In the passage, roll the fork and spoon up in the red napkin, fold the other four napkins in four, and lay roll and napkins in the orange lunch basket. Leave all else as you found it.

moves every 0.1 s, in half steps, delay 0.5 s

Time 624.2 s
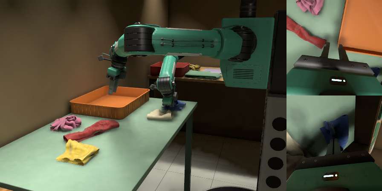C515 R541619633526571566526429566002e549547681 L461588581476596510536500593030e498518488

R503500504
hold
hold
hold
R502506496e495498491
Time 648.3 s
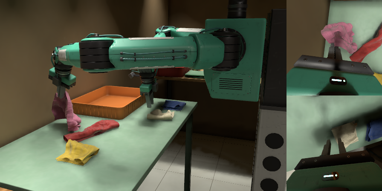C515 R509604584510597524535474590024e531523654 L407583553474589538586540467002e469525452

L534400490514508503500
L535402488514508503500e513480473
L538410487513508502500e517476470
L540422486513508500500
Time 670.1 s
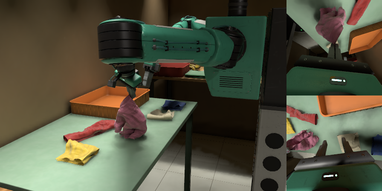C515 R503583597475594479531528591050e569509683 L490581532512584552431470565002e488514414

R495506464504500493500 L518552444489510508500
R495508460504500493500 L518552444487510509500
R494508457504500493500 L519552443487510509500e523510480
R494510448502502492500 L520552441485512508500e521510484
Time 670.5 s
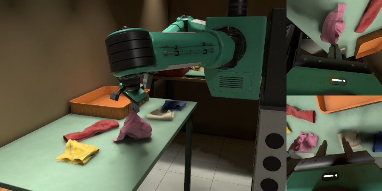C515 R503585594480596482533524591050e562508679 L493592522510587548437469571002e495519407

R494512439503502490496 L522554437480512508500e521518484
R493514432503500490500 L519552438478510509500
R493510434502500492496 L516544445478508509500
R498506459500500496500 L511526468486506506500
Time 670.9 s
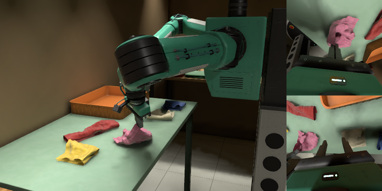C515 R502588585486598485534519592050e552507673 L498605508507592539445471578002e501524400

L504506491495502502500
R504500502 L504498502
hold
hold
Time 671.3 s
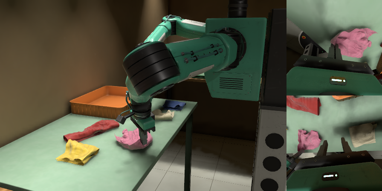C515 R500591572493599487536515592043e540508662 L501617495504597526453479586002e506527396

R503498499500500500497
hold
hold
hold
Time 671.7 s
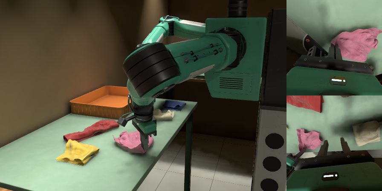C515 R499591568495599487536514592042e536509657 L502619492503598521455482587002e506528396

hold
R494500490501508498500
R485502477500516496500
R479504470498522495500e474500467
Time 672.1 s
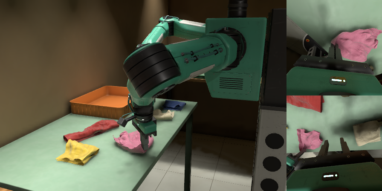C515 R499591568495599487536514592039e535509657 L502619492503598522455482587002e507528396

R477504466498526495496e473500464
R475504465499528493500
R474506463499528493500
R473506460499530493500
R472506457500532491496
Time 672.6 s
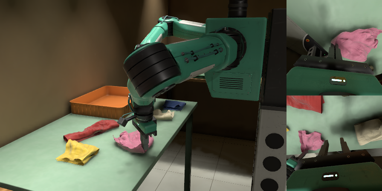C515 R498592566496599487542513590039e533509654 L502619492503598522455482587002e506528396

R470506456502534492500
R471506455501534494500
R473508455501532494500
R475508456501532494496
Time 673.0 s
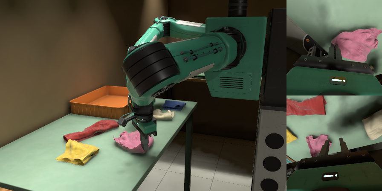C515 R492593559498599487557511581035e527510646 L502619492503598522455482587002e506527396

R476510455502530492500
R477510455502530492500
R478514454504530493500
R479520452505532494500
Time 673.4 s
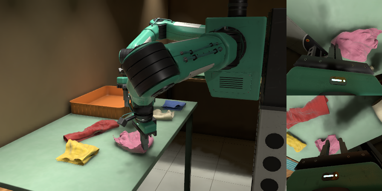C515 R485595550501599488576507565031e521513635 L502619492503598522455482587002e506527396

R479526447506534492500
R478530445506534492500
R479532447506530492500
R481530453508528493496
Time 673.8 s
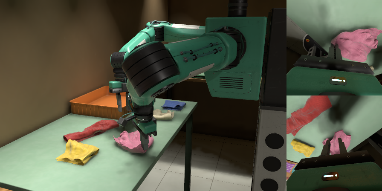C515 R478597539505599489591500542027e516516624 L502619492503598522455482587002e506527396

R485526462507524495500
R488520470505520498500
R495510484503510499500
hold
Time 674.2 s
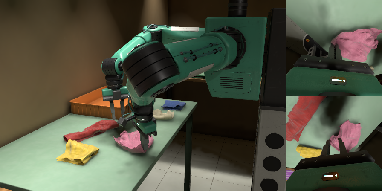C515 R473603527509599492598492518027e512521609 L502619492503598522455482587002e506527396

hold
hold
hold
hold
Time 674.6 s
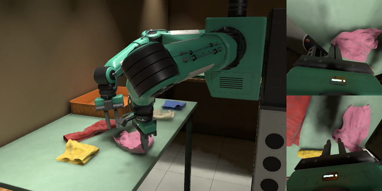C515 R469609518513599495599487500023e511526595 L502619492503598522455482587002e506527397

R502508501
R502520501
R502528501500502500500
R501530503
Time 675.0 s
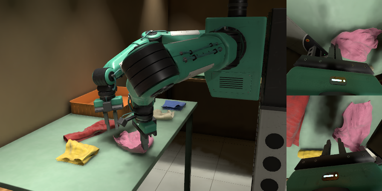C515 R469610518513599495599487499023e511527594 L502619492503598522455482587002e506527397

R501532503e504520493
R501530503499500502500e501516489
R502526501
R502518501
R504508502
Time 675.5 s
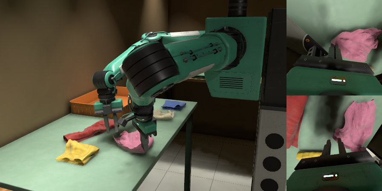C515 R468614518513599495599487498023e511529593 L502619492503598522455482587002e506527397

hold
hold
hold
hold
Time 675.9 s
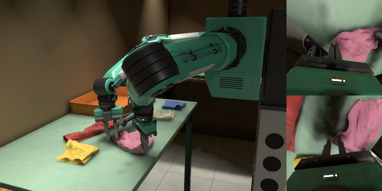C515 R468620518513599495599487498023e511533592 L502619492503598522455482587002e506527397

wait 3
R501496503500500500496
hold
R502498501500500500496
hold
R504498502500500500496
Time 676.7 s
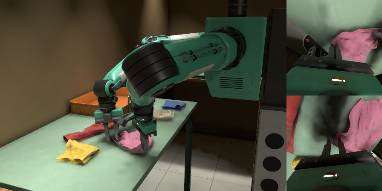C515 R468622518513599495599487498023e511533592 L502619492503598522455482587002e506527397

hold
R504498502499500502497
hold
R502498501500500500497
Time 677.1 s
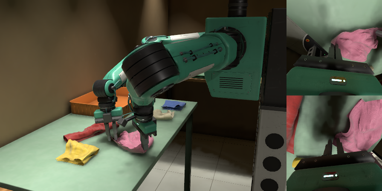C515 R468622518513599495599487498016e511533592 L502619492503598522455482587002e506527397

hold
R503498499500500500506
hold
hold
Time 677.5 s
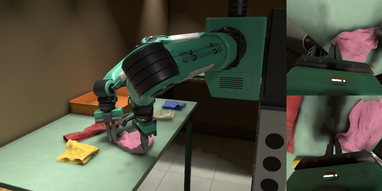C515 R468622518513599495599487498007e511533592 L502619492503598522455482587002e506527397

hold
R504498502500500500497
hold
hold
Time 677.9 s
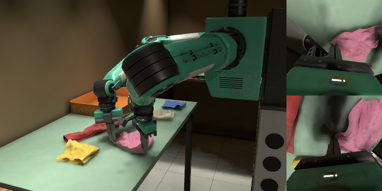C515 R468622518513599495599487498002e511533592 L502619492503598522455482587002e506527397

hold
hold
R502496501500500500505
hold
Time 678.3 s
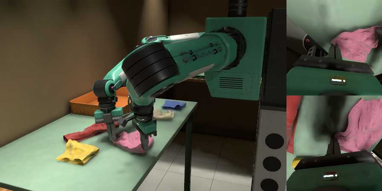C515 R468622518513599495599487498002e511533592 L502619492503598522455482587002e506527397

R502498501
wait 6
R505488509499502502500 L500488500499510502500
R506476514498504504500 L498478499501520503500
R508468520498504504500 L497470501503524504500
R510468521498504504500 L497466501503528504500
R509466522498504504500 L496466498501530503500
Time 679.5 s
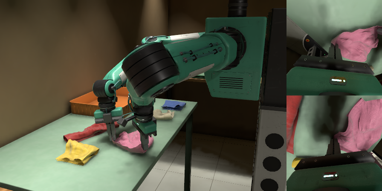C515 R468622518513599495599487498002e511534592 L502619492503598522455482587002e506527397

R511464523498504504500 L495464497503532504500
R510460525498504504500 L496462500503534504500
R511460523498504504500 L496460500503534504500
R511460523499504506500 L496462500504534504500
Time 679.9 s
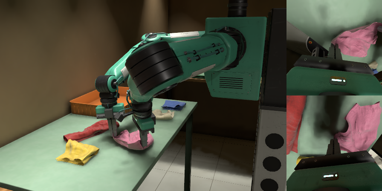C515 R469617521510599494599489496002e511530596 L501614492504597522468480593002e508526395

R510462525499504506500 L493462501504534506500
R511462523497504505500 L495464502504534506500
R510462525498506504500 L494464504504532506500
R511464523500506504500 L494466504503530508500
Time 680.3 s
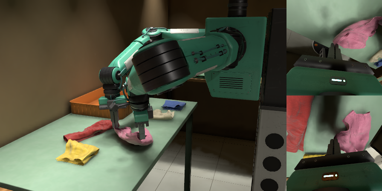C515 R471609526507599493599492493002e511523604 L500607492507597523492477597002e511525393

R510464521499504506500 L493464505502530510500
R512464521499504506500 L495466506502530510500
R514464522499504506500 L494466508504530511500
R514464520498504508500 L494466508504528511500
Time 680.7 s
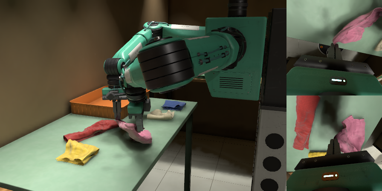C515 R473601531503600491599496490002e513516612 L498599492509597524518474595002e514524391

R515464519498504508500 L494464508504528511500
R517464520499504506500e514466522 L492466507503530513500
R517464520499504506500 L491466509503530513500
R517464520498504508500 L491466509502528514500
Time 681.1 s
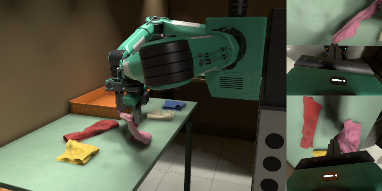C515 R475595535499600491599500486002e515510618 L496593492508597524538474589002e514523391

R517464520498504508500 L491466509502528514500
R517464520499504506500 L492466512504528515500
R518466518499504506500 L490468511503528513500
R517466515498504508500 L490468511502528514500
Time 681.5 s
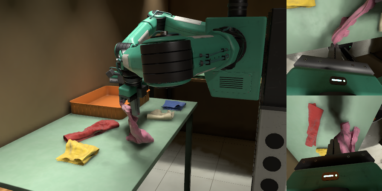C515 R478586539492599490598506483002e518503624 L494585494505597526561477576002e514522391

R517466515498504508500 L490468511502530514500
R515468514499504506500 L490468511502530514500
R515468514499504506500 L491470509500528513500
R515468514497504505500 L488470510500530513500e491482509
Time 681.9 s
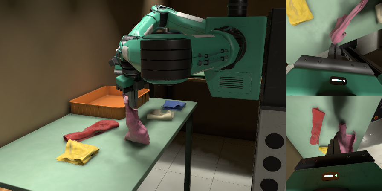C515 R481579543487599489597511480002e522496630 L492578496501596527577482561002e513520392

R518468513497504505500e518478518 L487468513500532513500e489482508
R518468513497504505500e519474516 L486466515499532515500
R516466512497506505500 L488470514498534517500
R518468513497506505500 L487470513500534518500
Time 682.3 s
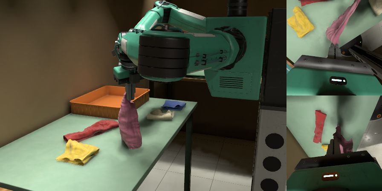C515 R484572546481598489596516477002e526490634 L489572498497596529590490542002e512519392

R518466513497506505500 L484468514499534515500
R519468512497504505500 L484468514499534515500
R516470512497504505500 L486468515498532517500
R515472510497506505500 L486470515497530516500
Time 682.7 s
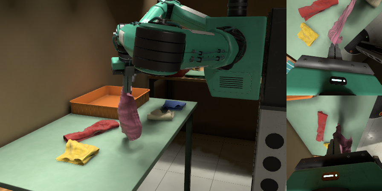C515 R487566548477597488595519474002e530485638 L486566500494595530597499523002e510516394

R515474510496504504500 L487474513497528514500
R513476509496504504500 L489476513498526513500
R513478509 L492478512498524513500
R513482506499502502500 L493482510497520510500
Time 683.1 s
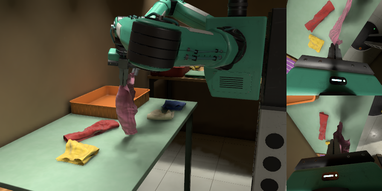C515 R490560551473595487593522470002e535481642 L482560503491595531599510497002e508514396

R511486505499502502500 L494486508498516508500
R507490504499502502500 L497490505
hold
hold
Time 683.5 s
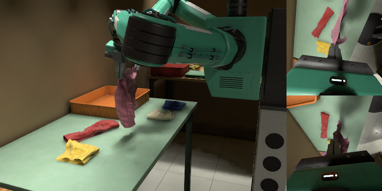C515 R493554553468594485591525466002e539478645 L478554506487594532594522474002e505512398

hold
hold
hold
hold
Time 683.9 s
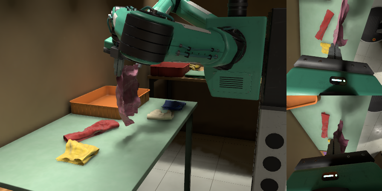C515 R494551554467593485590526465002e541477647 L477551507486593533590526465002e504511400

L503498499
R504498504 L502498496
R505498507 L500498496
R505498509 L500498496
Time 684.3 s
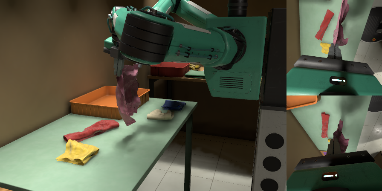C515 R494551554467593485590526465002e541476647 L477552507486593533590526465002e504510400

R505498509 L500498496
R505500507 L501498494
R505500507 L501498494
R506498510 L501498494e506494496
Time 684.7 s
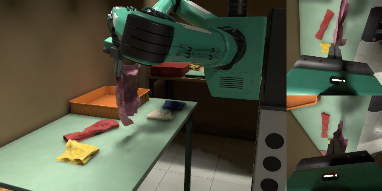C515 R495551554467593485590526465002e541477647 L477552507486593533590526465002e504511399

R506498510 L499498493
R505498512 L499496493
R506500510 L499496493
R506500510 L499496493
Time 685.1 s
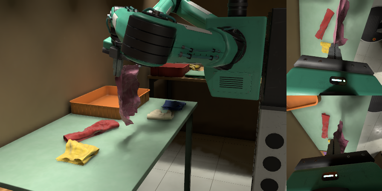C515 R495551555467593484590526465002e542477648 L476552506486593533590526465002e505511398

R502498501 L504498502
hold
hold
hold
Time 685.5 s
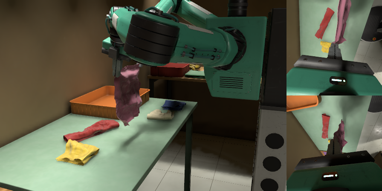C515 R495551557467593484590526465002e543477650 L476552504486593533590526465002e506511397

hold
hold
hold
hold
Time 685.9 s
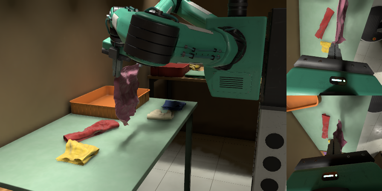C515 R495551556467593484590526465002e543477650 L476552504486593533590526465002e506511397

hold
hold
hold
hold
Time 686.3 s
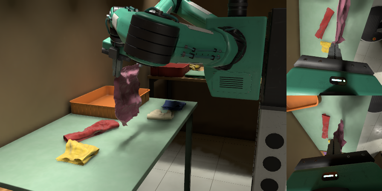C515 R495551556467593484590526465002e543477650 L476552504486593533590526465002e506511397

hold
hold
hold
hold
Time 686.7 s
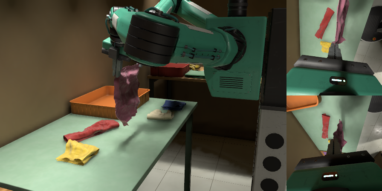C515 R495551556467593484590526465002e543477650 L476552504486593533590526465002e506511397

hold
hold
R508500502 L504498500
R526506497498500490500 L522502495495500491500
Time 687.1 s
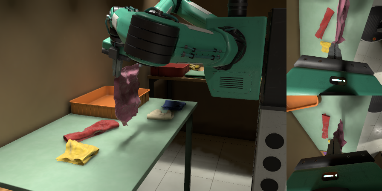C515 R495551556467593484590526465002e543477650 L476552504486593533590526465002e506511397

R546514489495500479500 L544510488492500480500
R556520485492502471500 L557516484488500474500
R563522482491502469500 L561520481486500471500
R564524483492500467500 L563522482486500471500
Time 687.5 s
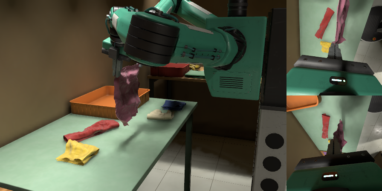C515 R495551556467593484590526465002e543477650 L476552504486593533590526465002e506511397

R564528483493500470500e482532500 L563526482486500471500
R563532482493500470500e482532500 L563530482485500472500
R559534484494500471500 L560532483486502475500
R548538488495498475500 L546536487486502478500
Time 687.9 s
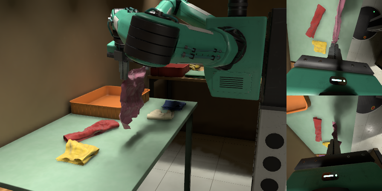C515 R504555553482596480592510463002e541480650 L485555501500596527593510464002e506512397

R532538494495498479500 L529538492489500481500
R509542500497500483500 L507542499492500485500e480498517
R492546507498500486500 L491544505492502489500
R479548512499498488500 L478544509493502492500
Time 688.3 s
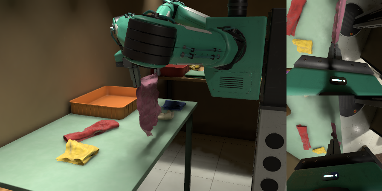C515 R517561549503597474592487463002e538486651 L497561497520597516592487464002e505512398

R472548515500498491500 L471546513494500495500
R471546514502500492500 L469546514494500495500
R471546514501500494500 L471546514496502496500
R471544513501498494500 L471544513495502497500
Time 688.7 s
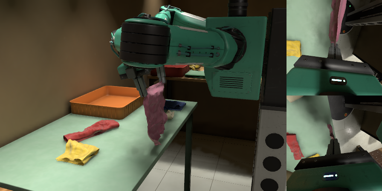C515 R521570548517594472589473465002e534495651 L501570496532594509589473465002e503513400

R471544513503498495500 L471542513495500497500
R471542514503500495500 L471542513495500497500e468504538
R471542514502500496500e490528493 L470542512495502497500e469504540
R471542514502498496500e488526488 L469540514496502498500e471508537
